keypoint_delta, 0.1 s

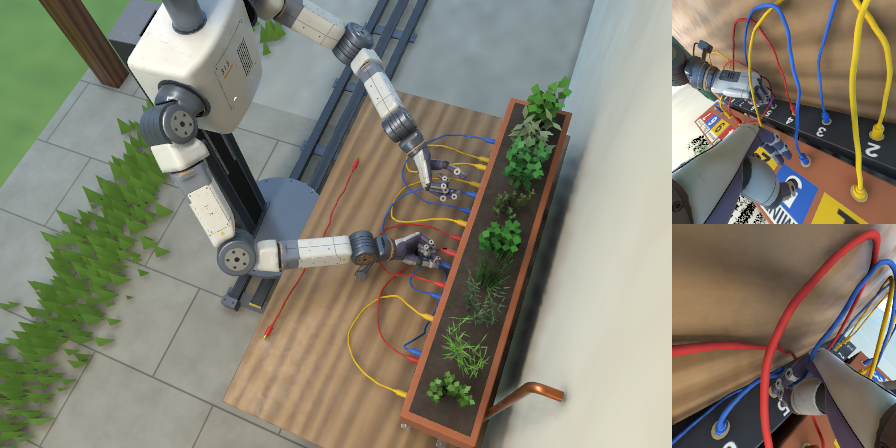R 132 1375 514, 87 16 -47, 32 54 78, 0, tips 16 51 122, 25 50 126, 5 40 120, -10 42 60, -21 40 54. L 195 1253 693, 95 16 -28, 32 -55 77, 27, tips 15 -26 124, 24 -68 125, 6 -68 125, -10 -40 66, -21 -39 59. Base. Camera 1422, -9 90 42, 99 10 0

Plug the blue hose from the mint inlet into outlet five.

R503500498499496496502501503t500500500i498494498m501505503r500499502l500499502 L501501500501497503498502496t500500500i500500500m500500500r500500500l500500499 B500500500
